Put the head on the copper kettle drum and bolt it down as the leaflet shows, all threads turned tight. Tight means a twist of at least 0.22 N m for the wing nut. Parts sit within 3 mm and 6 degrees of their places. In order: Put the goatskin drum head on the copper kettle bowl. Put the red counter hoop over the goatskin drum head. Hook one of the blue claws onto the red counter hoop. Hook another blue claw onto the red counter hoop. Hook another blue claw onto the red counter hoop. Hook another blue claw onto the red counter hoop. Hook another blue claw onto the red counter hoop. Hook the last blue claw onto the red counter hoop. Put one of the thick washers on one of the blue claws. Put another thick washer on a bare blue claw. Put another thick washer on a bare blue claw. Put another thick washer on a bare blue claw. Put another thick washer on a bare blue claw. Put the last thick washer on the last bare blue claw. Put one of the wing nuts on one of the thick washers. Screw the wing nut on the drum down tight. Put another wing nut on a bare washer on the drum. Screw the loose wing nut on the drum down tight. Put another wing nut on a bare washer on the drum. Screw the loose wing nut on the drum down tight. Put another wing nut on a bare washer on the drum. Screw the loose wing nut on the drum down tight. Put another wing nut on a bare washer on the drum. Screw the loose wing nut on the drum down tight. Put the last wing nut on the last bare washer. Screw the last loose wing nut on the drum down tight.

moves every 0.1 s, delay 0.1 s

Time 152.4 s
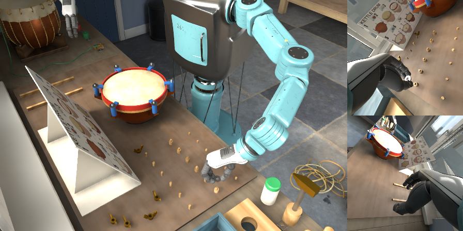C542 R396645548500600500512500401060t515509624i521584625m504584625e412624633 L530677387499600500600501500014t515468625i524440626m507438626e587622445

L486455534500521500500
L483462543500524500500i500503499m499503498
L481470548501526500500t501493498
L480477551501527500500
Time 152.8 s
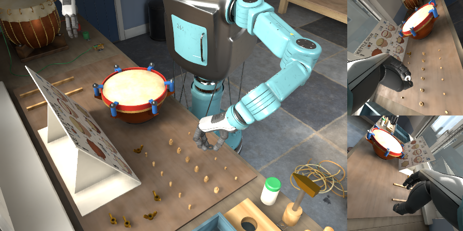C542 R396645548500600500512500401060t515509624i521584625m504584625e412624633 L524659402499600499595500468014t515468625i524441626m506439626e590616446

L478482552501528500500e495494498
L478485553501528500500
L478487553501528500500
L478488554501529500500
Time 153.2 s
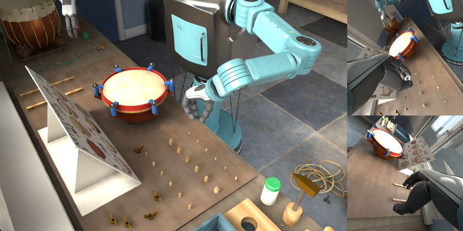C542 R396645548500600500512500401060t515509624i521584625m504584625e412624633 L516651424499600500575500434013t515467624i524440626m506439625e589614445

L478488554501529500500
L478489554501528500500e477497494
L478490554500526500500e473496494
L478491556501525500500e468497494
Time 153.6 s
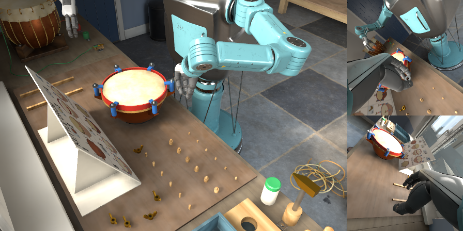C542 R396645548500600500512500401060t515509624i521584625m504584625e412624633 L507647447499600500542500409013t515467624i524440626m506439625e581614443

L478494554501523500500e468499496
L479500551501520500500e467500497
L482507543501516500500
L487515533501512500500
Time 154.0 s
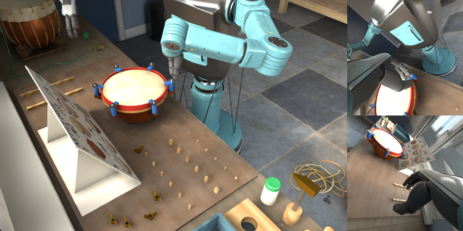C542 R396645548500600500512500401060t515509624i521584625m504584625e412624633 L499645470500600500511500401013t515467624i524440626m506439625e568613442

L492519521500508500500i499504498
L496520511500504500500
L499515504500502500500
hold
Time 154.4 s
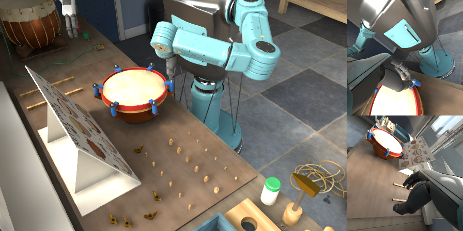C542 R396645548500600500512500401060t515509624i521584625m504584625e412624633 L496653478500600500500500400013t515467624i524440625m506439625e560616442

hold
hold
hold
L501503499501500501500
L501505498502500502500
